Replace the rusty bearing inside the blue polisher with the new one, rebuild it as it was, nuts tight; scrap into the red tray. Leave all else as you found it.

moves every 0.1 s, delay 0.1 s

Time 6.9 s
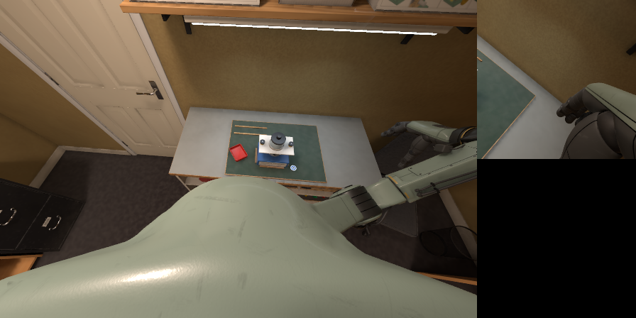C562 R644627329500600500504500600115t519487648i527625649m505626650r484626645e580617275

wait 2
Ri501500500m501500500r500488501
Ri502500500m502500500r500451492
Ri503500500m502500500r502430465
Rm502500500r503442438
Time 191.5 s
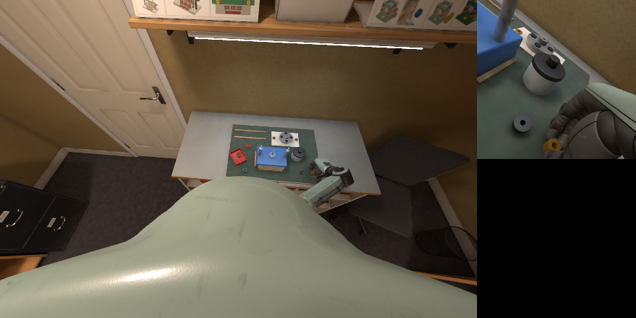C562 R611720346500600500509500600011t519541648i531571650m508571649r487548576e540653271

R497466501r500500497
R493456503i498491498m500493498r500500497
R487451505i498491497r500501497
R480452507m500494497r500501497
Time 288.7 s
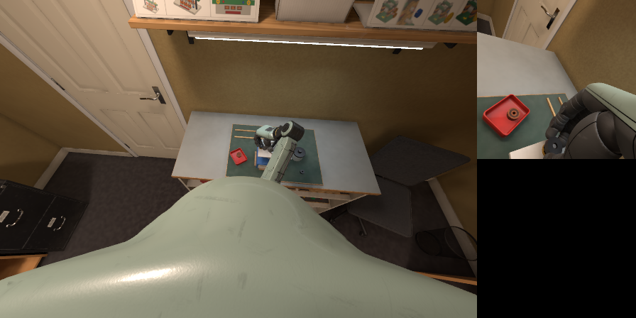C562 R531686371500600499454500589016t518538648i531573650m508573649r487549576e513659275

R499499500501539500500i498486495m500489495r500500497
R499499500500537500500i497486495r500500497
R499499500500535499500t505524492r500501497
R499499501500534499500r500501497
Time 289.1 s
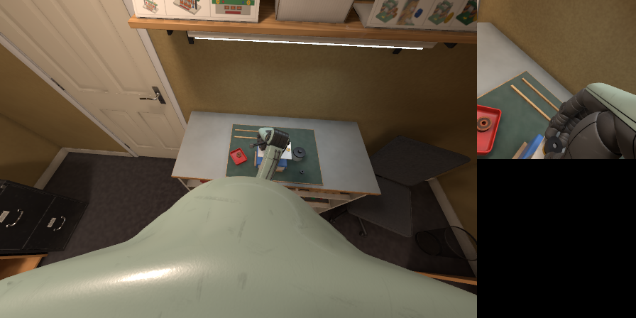C562 R531686371500600500510500599015t518538648i532572649m508572649r487549572e506662266

R499499501500534500500
R499499501500534500500r500501497
R499499501500534499500
R499499501500535499500
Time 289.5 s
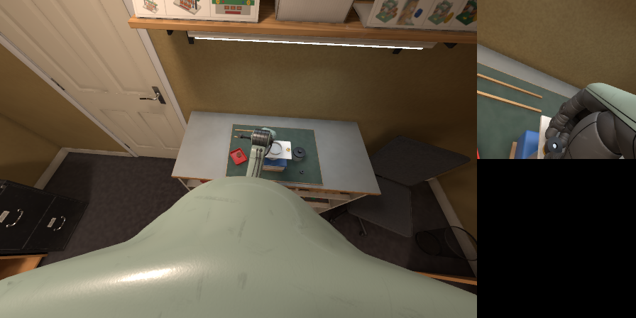C562 R531686371499600500558500581015t518538648i531572649m508572649r487550569e502663266

R499499501500536499500r500501499
R499499501499538500500i497487496m499490496
R499499501499538500500t503511497i499494498m500495498
R499499501499537500500t500499500i500499500m501500500r500499501
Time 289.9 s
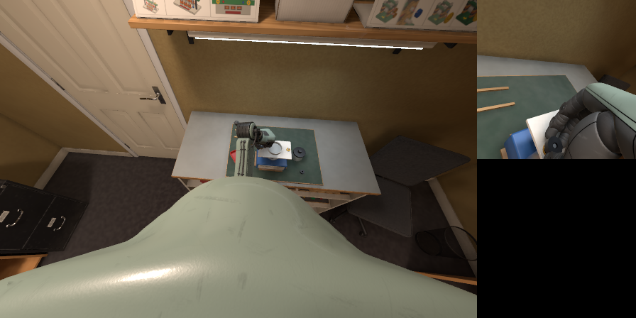C562 R531686371500600501593500537015t518538648i531572650m508573649r487551568e500660275

R499499501499517500500i500501500m500501500
R499499501499488500500
R500499500499468500500t501500500i500501500m500500499
R500500499500462500500t501499500i500502500m500501500
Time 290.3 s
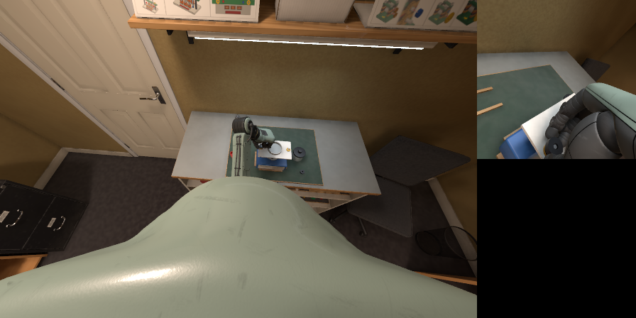C562 R531686371500600500590500544019t518536648i532574650m508575649r487550569e500661275

R499500500500461500500t500498500m501502500
R500500500500463500500i500501499
R500501500501465500500m500501499
R500501499501466500500m500500499
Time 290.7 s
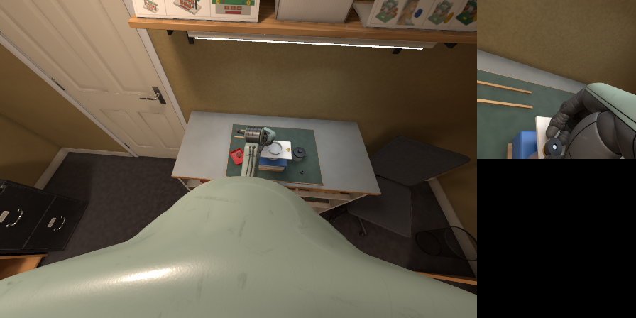C562 R530686371500600500552500585023t518534648i532575649m508576649r487550569e503663266

R501500499500466500500
R501500499500466500500t500501500i500502501m500500501r500499503
R501501500500466501500m500501501r500499504
R501501500500466501500
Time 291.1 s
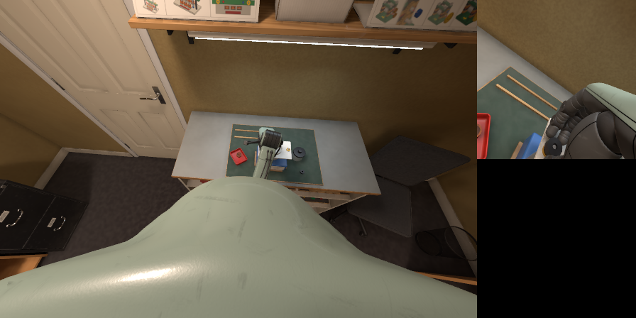C562 R531686371500600500503500600024t518534648i532577650m508577649r487549571e506662267

R501500500500464500500
R500500500499462500500t501501500
R500500500499460500500
R501500500499458500500i499498500m500500501r500499507
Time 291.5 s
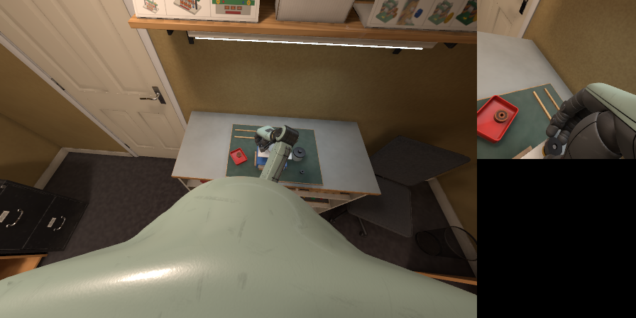C562 R531686371501600501448500585024t519534648i532577650m508577649r487549573e514659276

R501501500499459501500t501504501i499494500m500496501
R500500501499462501500t500499501
R500500500499476500500t500499500m500495500
Rt501510497i499495498m500497498r500500499
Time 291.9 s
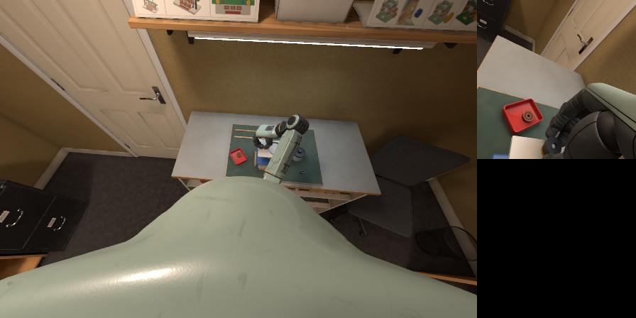C562 R531686371500600501412500548021t519534649i531575651m508573650r487548579e521653288

R500500498499499500500t502521494i498490496m499493496r500500497
Rt503528490i498486494m499490494r500500496
R500499499500502500500r500500496
R499499500499515500500t504526491i498484495m500489496r500500497
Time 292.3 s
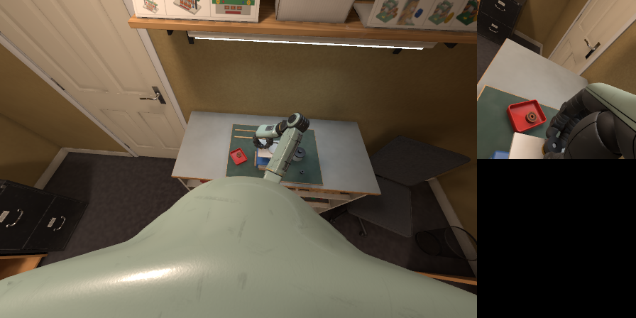C562 R531686371500600501412500548015t518538648i531574650m508572648r487548575e521653288

R499499499499530500500t504523492i497485495m500491496r500500497
R499499499500539500500t503519494i497488496m500493497r500501497
R499499499501542500500t504522493i497487496m499491496r500501497
R499499499501541499500t505525492i497485495m499490496r500501497
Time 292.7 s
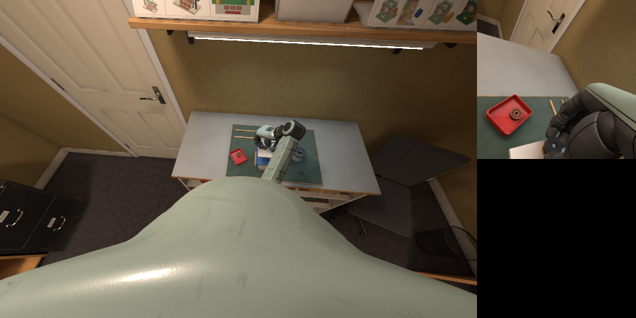C562 R531686371500600500449500586016t518538648i531574650m508572649r487549571e514659276

R499499500500539499500t505526491m499489495r500501497
R498499500500538500500
R498499500501537500500t506526491r500501498
R499499500501535499500r500502499
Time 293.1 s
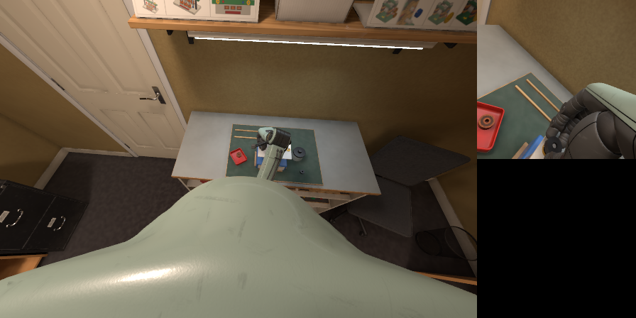C562 R531686371499600500505500600016t517538648i530574650m508572649r487550568e506662267

R499499500500534499500
R498499501500534500500
R498499501500535500500
R498499501500535499500
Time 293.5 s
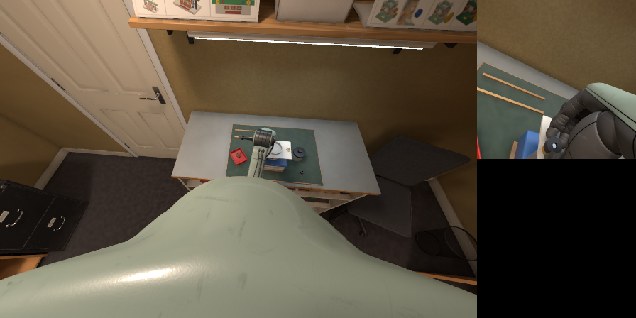C562 R531686371499600500554500584016t518538648i530574650m508572649r487552568e502663266

R498499501500536499500
R498499502500538500500
R498499502500539500500t504517495i499490497m500493498
R498499502499538499500t501504499i500498499m500498499
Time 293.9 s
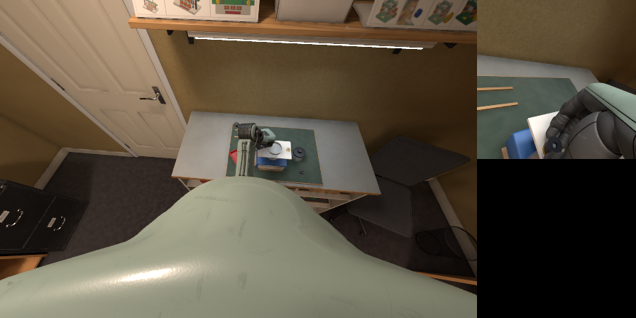C562 R531686371499600501590500543016t518538648i531574650m508572649r487552568e500661274

R498499502499528499500t500499500i500501500m500500499
R498499502500500500500m500500499
R500499501500474500500t501499500i499501500m500500499
R500499499500463500500
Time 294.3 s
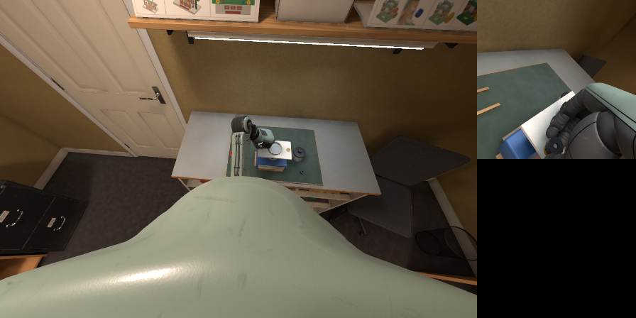C562 R531686371500600500592500538020t517536648i531576650m508574649r487552568e500660275

R500499499500461500500t501498500i500503500m500502500
R500500501500463500500m500502500
R500500501501465500500m500502500
R500501500501466500500
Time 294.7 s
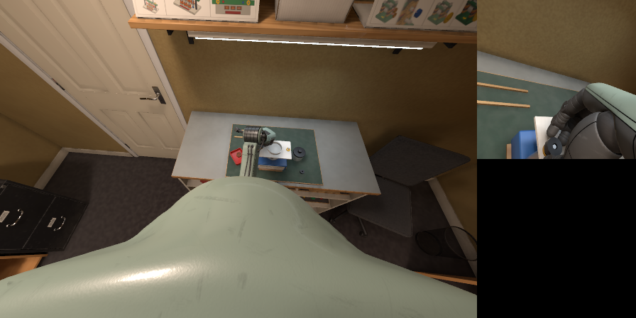C562 R530686371500600500557500582024t518534648i530578650m508576649r487552568e502662266

R500500499500466500500
R501500499500466500500
R501500500500466500500r500498503
R501501500500466501500m500501501r500498505
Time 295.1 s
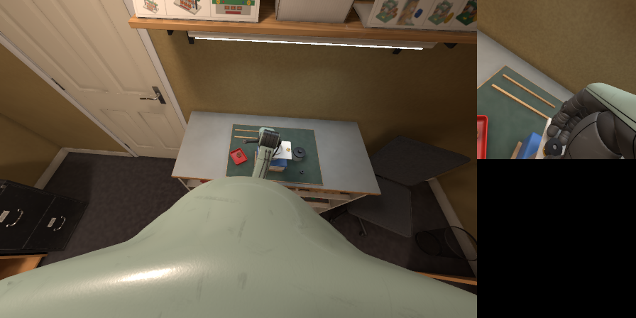C562 R530686371501600500508500600025t518533648i531579650m508577649r487551569e506662267

R501501500500464501500t501500500r500499506
R501501500500463500500r500499506
R501500500499461500500
R501500500499459500500
